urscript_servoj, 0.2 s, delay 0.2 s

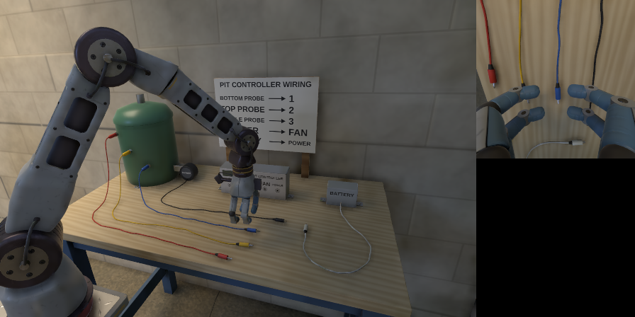R joints 41 27 107 0 45 -41, 695 -349 55, 0 0 -100, 100 0 0, 38, tips 18 -29 131, 18 25 131, -18 25 131, -18 -25 131. Torso joints 350. Base. Camera -7 -601 556, 87 33 -38, 33 -94 -6
servoj([0.7243, 0.4701, 1.8752, -0.0033, 0.7916, -0.7235])
rq_move(178)
set_thumb([0.018, -0.029, 0.131])
set_index([0.018, 0.025, 0.131])
set_middle([-0.018, 0.025, 0.131])
set_ring([-0.018, -0.025, 0.131])
set_torso([0.350])
set_base([0.000, 0.000, 0.0000])

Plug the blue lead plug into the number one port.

servoj([0.7162, 0.4789, 1.8877, -0.0035, 0.7692, -0.7187])
rq_move(202)
set_thumb([0.018, -0.021, 0.131])
set_index([0.018, 0.020, 0.131])
set_middle([-0.018, 0.020, 0.131])
set_ring([-0.018, -0.020, 0.131])
